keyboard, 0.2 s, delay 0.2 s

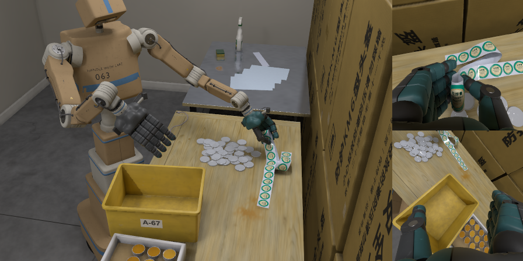R -182 883 1335, 58 81 9, 55 -30 -78, 156, tips 0 -96 181, 43 93 184, 14 93 184, -14 93 184, -43 93 184. L 377 1202 1819, 60 77 -23, -38 2 -92, 3, tips 0 16 180, 43 -13 183, 14 -13 183, -14 -13 183, -43 -13 183. Camera 1301, 0 53 85, 100 1 0

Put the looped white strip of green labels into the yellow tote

R> a31 r9 s28 k2 e4 j1 L> a2 r33 s12 i1 e3 l1 x1 index 0 1 0 little 0 1 0
